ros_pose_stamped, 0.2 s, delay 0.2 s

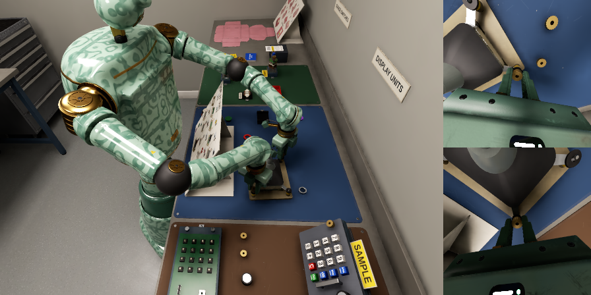R 499 -94 59, 0 -1 -100, 95 -32 0, 20. L 570 107 59, 0 0 -100, 42 91 0, 20. Base. Camera 597 -643 848, -25 65 -71, 95 31 -5
right_pose: {position: {x: 0.4986, y: -0.0937, z: 0.0590}, orientation: {x: 0.814, y: 0.581, z: -0.001, w: 0.003}}
right_gripper: {position: 0.0201}
left_pose: {position: {x: 0.5704, y: 0.1073, z: 0.0588}, orientation: {x: -0.216, y: -0.976, z: -0.002, w: 0.003}}
left_gripper: {position: 0.0202}
base: {forward: 0.0000, left: 0.0000, turn_left: 0.000}

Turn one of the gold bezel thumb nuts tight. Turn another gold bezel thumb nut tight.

right_pose: {position: {x: 0.4980, y: -0.0941, z: 0.0586}, orientation: {x: 0.906, y: 0.422, z: -0.001, w: 0.003}}
right_gripper: {position: 0.0247}
left_pose: {position: {x: 0.5709, y: 0.1071, z: 0.0593}, orientation: {x: -0.382, y: -0.924, z: 0.001, w: 0.002}}
left_gripper: {position: 0.0248}
